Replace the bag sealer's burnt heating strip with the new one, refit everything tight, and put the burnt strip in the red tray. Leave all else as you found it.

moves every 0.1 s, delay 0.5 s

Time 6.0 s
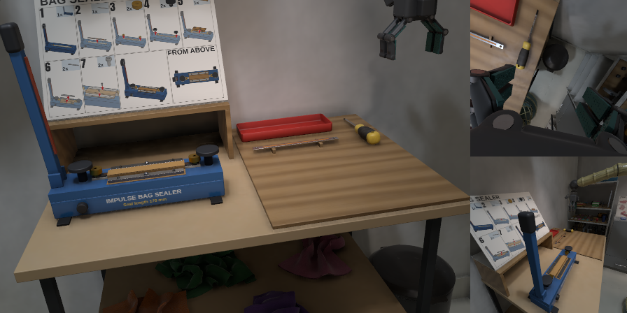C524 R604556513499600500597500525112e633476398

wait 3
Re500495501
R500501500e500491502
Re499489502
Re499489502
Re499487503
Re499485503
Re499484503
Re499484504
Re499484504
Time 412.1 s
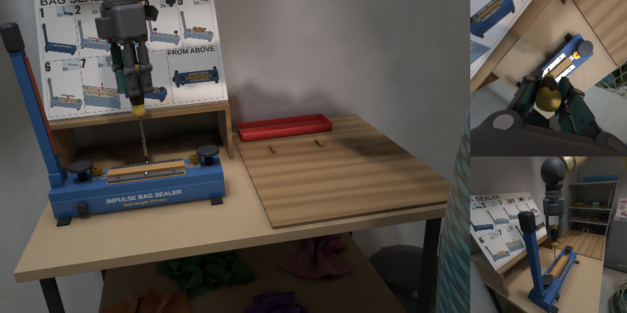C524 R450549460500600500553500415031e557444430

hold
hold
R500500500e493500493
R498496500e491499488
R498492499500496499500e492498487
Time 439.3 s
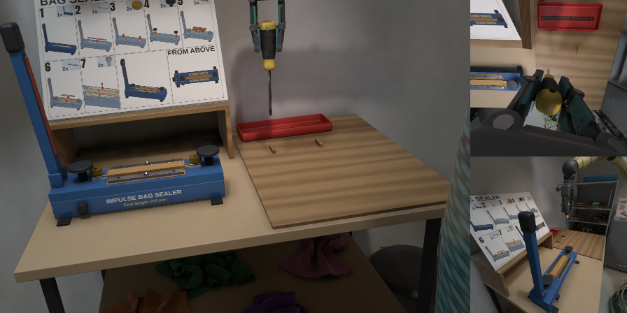C524 R520537484498600503599502489031e632444451

R541516539508494500500e534519502
R542516539508495499500e533520501
R541515539509495499500e531520500
R540515537508495499500e529520500
R537516534507495499500e525519500
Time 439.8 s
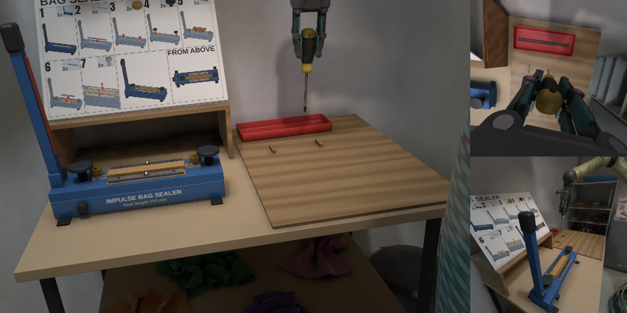C524 R543546505497599516600503501031e653454455

R528518527506496499500e518517501
R518519518505498499500e511513502
R509520506502500499500e503508504
R504520496499500499500e499506504
R502518487495500498500e500506504
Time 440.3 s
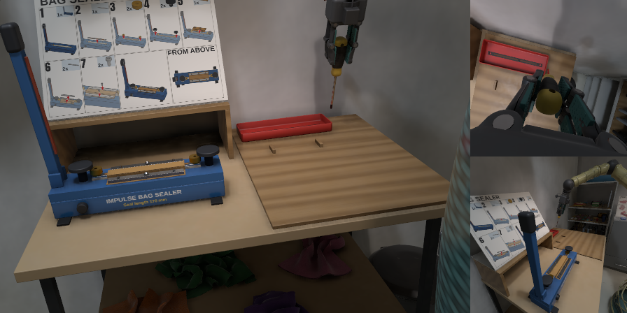C524 R566555527494595529599503512031e672466456

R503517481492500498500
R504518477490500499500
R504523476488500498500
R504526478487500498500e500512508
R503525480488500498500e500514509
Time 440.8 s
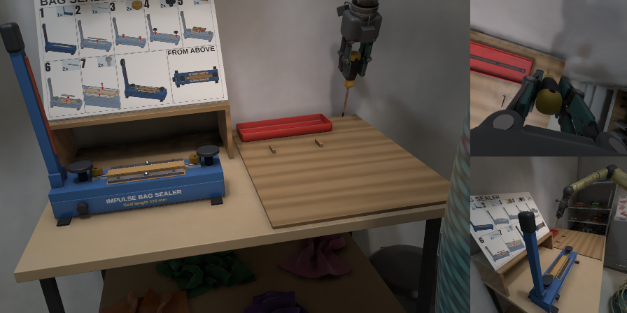C524 R575566534494594534599501516031e677473457

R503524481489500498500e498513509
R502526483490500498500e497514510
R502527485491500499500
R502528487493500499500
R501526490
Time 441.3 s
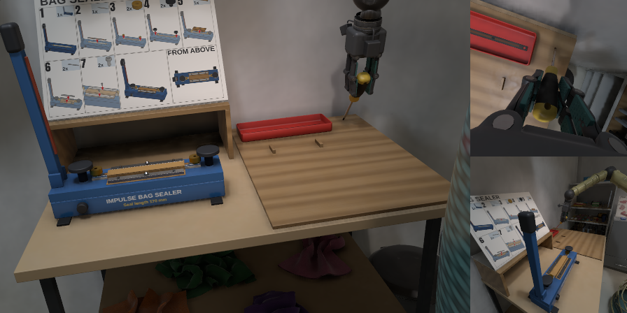C524 R577576522497598517599500516031e678477459

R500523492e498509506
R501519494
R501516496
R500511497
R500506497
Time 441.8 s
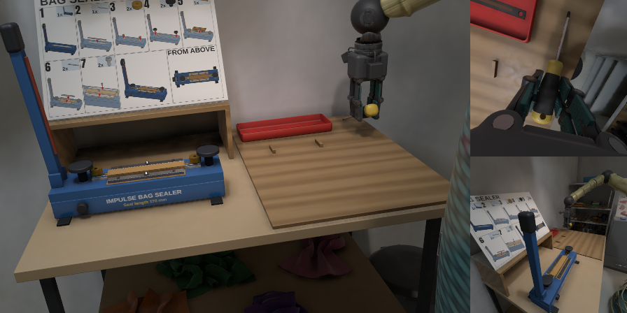C524 R578591513499600501599500517031e677483464

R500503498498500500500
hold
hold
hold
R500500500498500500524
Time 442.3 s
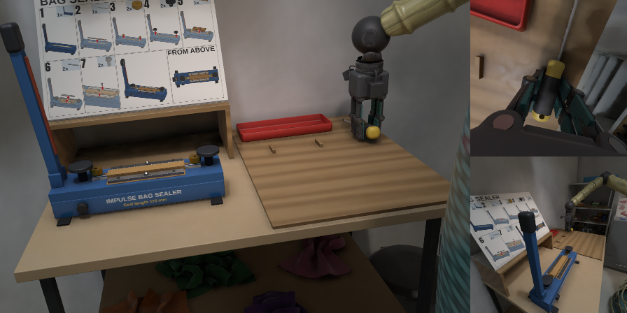C524 R579600511500600502599500516031e676485466

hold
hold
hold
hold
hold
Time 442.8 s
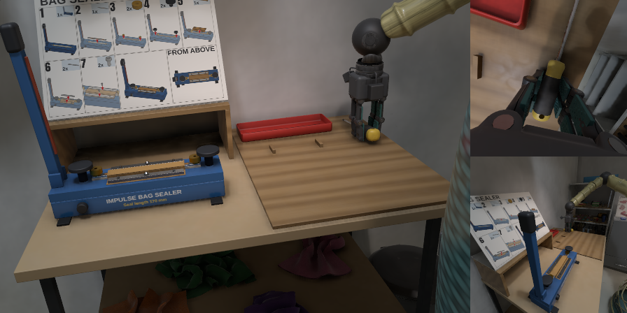C524 R579601510499600502599501516030e676486466

R500497499
R500494499
R500488499e503497497
R500481499e504495495
R500475498e505493493
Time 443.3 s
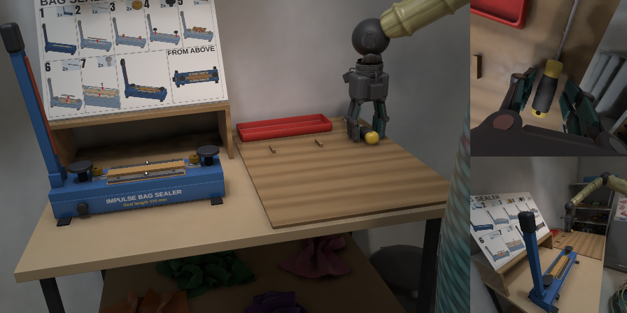C524 R579601510499600500599501516055e676486466

R500470496e507491490
R500472494500500499540e507489490
R501480493500500499540e505492493
R500486494500500500540e504495494
R500487494500500500525e501491493
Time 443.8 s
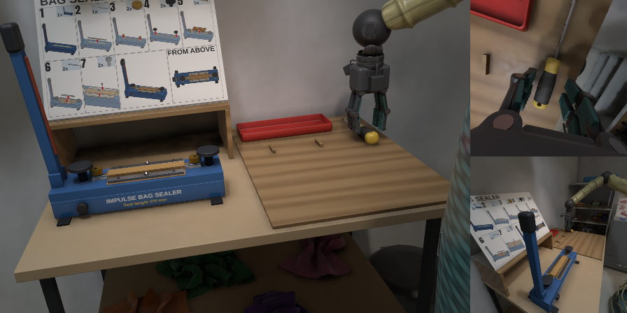C524 R579595510499600500599501516055e677485464

R501487493e488467487
R501486493e471444481
R499485492e463440477
R499484491499500500500e461444474
R501481490e458445470
